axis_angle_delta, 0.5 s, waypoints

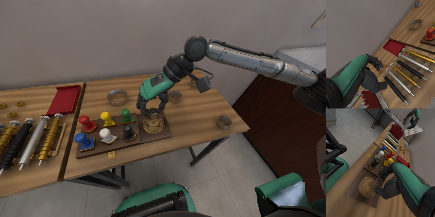R 399 -68 97, 1 0 -100, 0 100 0, 24, tips 15 28 124, 24 67 125, 6 66 125, -10 43 56, -22 42 51. L 416 474 203, 0 0 -100, -94 35 0, 42, tips 15 -18 124, 24 -76 125, 7 -75 125, -10 -41 66, -22 -39 59. Base. Camera 171 -23 396, 60 -21 -77, -26 -96 6

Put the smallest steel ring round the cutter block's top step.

right position: 0.1 0.0 -0.8; rotation: 0.34 0.73 0.60 0.4; gripper: 0.9; thumb: 0.1 0.8 -0.2; index: -0.1 -0.4 -0.1; middle: 0.0 -0.4 -0.2; ring: 0.0 -0.1 0.0; little: 0.0 0.0 0.0
left position: 0.0 0.0 0.0; gripper: 4.2; thumb: 0.0 -0.1 0.0; index: 0.0 0.0 0.0; middle: 0.0 0.0 0.0; ring: 0.0 0.0 0.0; little: 0.0 0.0 0.0
base: 0.0 0.0 0.0
